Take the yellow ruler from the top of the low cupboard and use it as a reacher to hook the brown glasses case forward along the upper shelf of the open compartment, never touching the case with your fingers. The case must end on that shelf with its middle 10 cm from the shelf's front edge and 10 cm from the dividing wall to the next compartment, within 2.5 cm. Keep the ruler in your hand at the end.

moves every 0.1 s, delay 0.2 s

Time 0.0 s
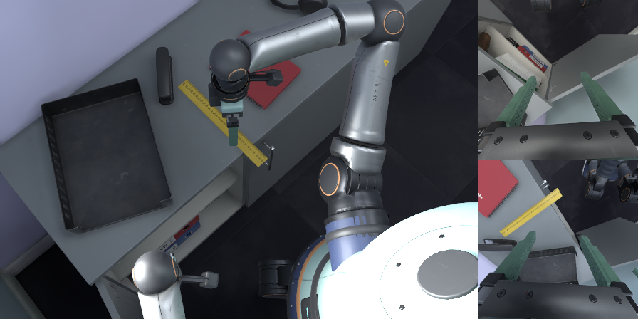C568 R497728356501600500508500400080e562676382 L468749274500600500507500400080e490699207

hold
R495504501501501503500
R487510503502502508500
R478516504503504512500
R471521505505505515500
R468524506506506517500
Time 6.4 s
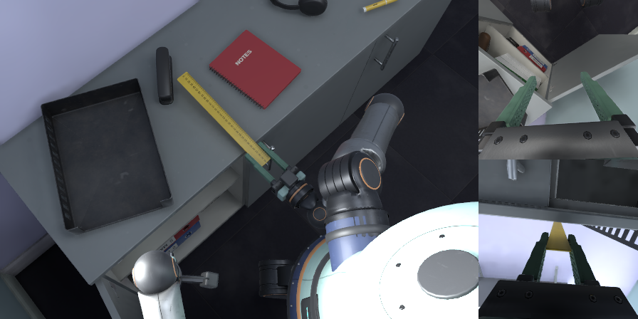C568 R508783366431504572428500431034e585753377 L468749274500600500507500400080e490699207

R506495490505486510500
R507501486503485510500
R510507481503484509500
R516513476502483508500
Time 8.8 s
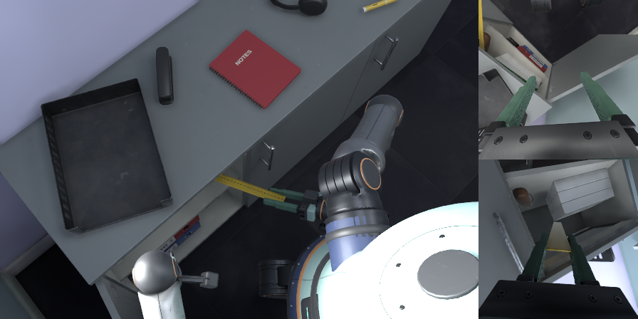C568 R517822348411530533456453424034e585754377 L468749274500600500507500400080e490699207

R476498512488514498500
R479498510488514499500
R481497509487514500500
R482496508487514500500
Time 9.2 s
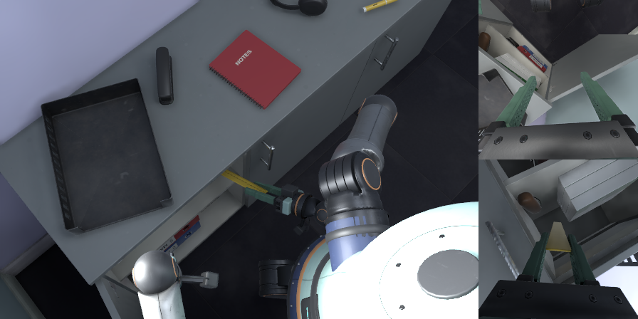C568 R507822353419539544441443442034e582755377 L468749274500600500507500400080e490699207

R484495506487514500500e493507498
R487495505488514501500
R488495505487514501500e502509492
R490494506487513501500e511510486
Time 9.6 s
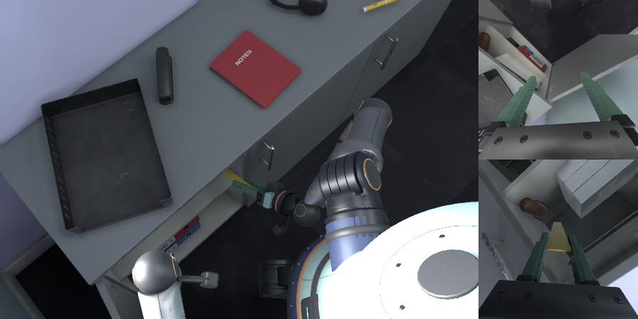C568 R498820357431551552431434472034e580758376 L468749274500600500507500400080e490699207

R492494506488513501500e515512481
R494495506490511502500e514511481
R495496505492508502500e511509483
R498499503496504501500e507505490
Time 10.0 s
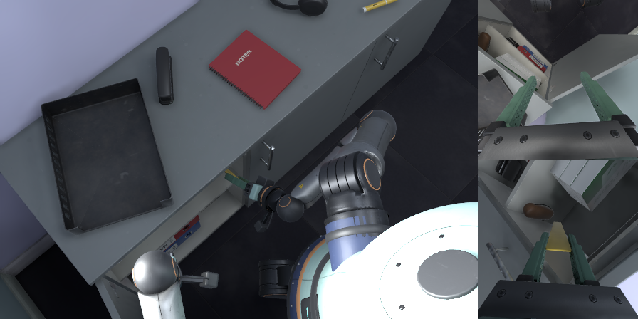C568 R495818359440559554428431496034e583763371 L468749274500600500507500400080e490699207

R499499501
hold
hold
R501502507498503502500e508501493
R501504514496506505500e515502485
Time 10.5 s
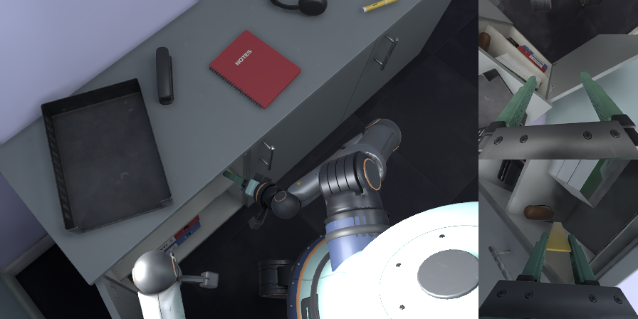C568 R493817360443562553430429507034e586765366 L468749274500600500507500400080e490699207

R501507515496506505500e515505481
R499510514496506504500e511508480
R498512510496505503500e506509480
R498513508497504502500e503510481
